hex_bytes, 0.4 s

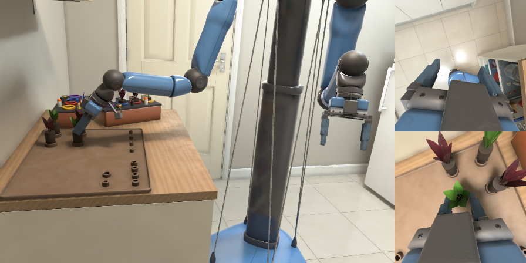R -407 422 1178, -57 82 -1, -2 0 100, 44. L 420 318 873, -9 93 -36, -97 1 25, 94. Base. Camera 495, 2 33 94, 100 -5 0

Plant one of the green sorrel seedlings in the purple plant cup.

7F380088680080080087A800800800800800800000800800800
